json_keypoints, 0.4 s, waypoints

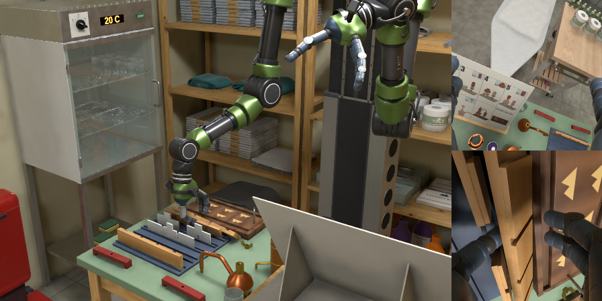R 421 -272 824, -43 6 -90, -90 -9 42, 34, tips 0 -27 145, 12 25 146, -12 25 146. L 548 253 1395, 80 10 -59, 31 -91 28, 126, tips 0 75 145, 12 -74 147, -12 -74 147. Base. Camera 1467 817 1626, -69 -63 -36, -67 74 -2
{"right": {"points": [472.1, -279.7, 932.5, 445.3, -269.5, 812.8, 396.2, -274.4, 835.8], "thumb": [0.0, -26.5, 145.2], "index": [11.5, 25.0, 146.5], "middle": [-11.5, 24.9, 146.4]}, "left": {"points": [451.5, 241.5, 1465.6, 570.5, 186.6, 1415.0, 525.0, 319.4, 1374.7], "thumb": [0.0, 75.2, 145.4], "index": [11.5, -74.0, 146.5], "middle": [-11.5, -74.1, 146.5]}, "base": [0.0, 0.0, 0.000]}

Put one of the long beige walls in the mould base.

{"right": {"points": [468.9, -279.7, 933.6, 441.4, -269.9, 814.1, 393.1, -274.7, 836.9], "thumb": [0.0, -25.5, 146.2], "index": [11.5, 25.4, 146.4], "middle": [-11.5, 25.0, 146.4]}, "left": {"points": [451.5, 241.3, 1465.7, 570.5, 186.4, 1415.0, 525.0, 319.3, 1374.8], "index": [11.5, -74.1, 146.5]}, "base": [-0.1, 0.0, 0.000]}
